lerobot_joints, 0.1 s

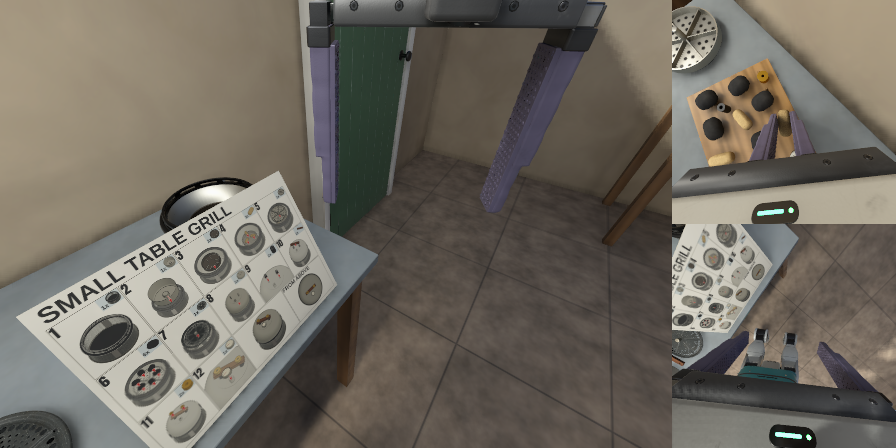R joints 138 16 -99 86 -44 98 -110, 371 -35 418, 0 0 -100, 0 -100 0, 128. L joints 77 87 -107 43 83 -62 80, 205 882 57, -21 42 -88, 90 43 0, 23. Torso joints 332. Base. Camera 155 9 552, 77 8 -63, 10 -99 0
{"right_j1.pos": 138.1, "right_j2.pos": 15.8, "right_j3.pos": -99.3, "right_j4.pos": 86.0, "right_j5.pos": -44.3, "right_j6.pos": 98.2, "right_j7.pos": -110.4, "right_grip.pos": 100, "left_j1.pos": 77.3, "left_j2.pos": 87.3, "left_j3.pos": -107.2, "left_j4.pos": 43.3, "left_j5.pos": 82.7, "left_j6.pos": -61.8, "left_j7.pos": 80.0, "left_grip.pos": 18, "t1.pos": 332.3, "forward.pos": 0.0, "left.pos": 0.0, "turn_left.pos": 0.0}

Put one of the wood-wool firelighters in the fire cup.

{"right_j1.pos": 138.1, "right_j2.pos": 15.8, "right_j3.pos": -99.3, "right_j4.pos": 85.9, "right_j5.pos": -44.3, "right_j6.pos": 98.2, "right_j7.pos": -110.4, "right_grip.pos": 100, "left_j1.pos": 83.2, "left_j2.pos": 92.8, "left_j3.pos": -101.4, "left_j4.pos": 57.3, "left_j5.pos": 71.7, "left_j6.pos": -69.1, "left_j7.pos": 82.1, "left_grip.pos": 14, "t1.pos": 332.2, "forward.pos": 0.2, "left.pos": 0.0, "turn_left.pos": 0.0}
